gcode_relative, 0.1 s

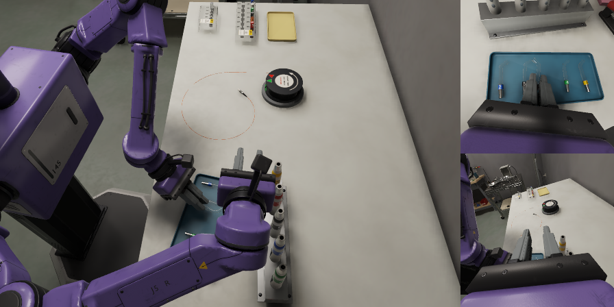R 592 -30 269, -9 93 -36, 100 8 -5, 26. L 475 -41 42, 66 -19 -73, -26 -97 1, 9. Camera 634 -388 816, -12 55 -83, 98 20 -1

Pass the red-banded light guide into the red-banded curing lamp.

T1 G91 G1 X-1.1 Y2.2 Z-1.3 A1.2 B0.3 C1.2 S26.1
T2 G91 G1 X3.4 Y6.1 Z15.2 A-1.7 B-2.1 C-2.8 S6.1
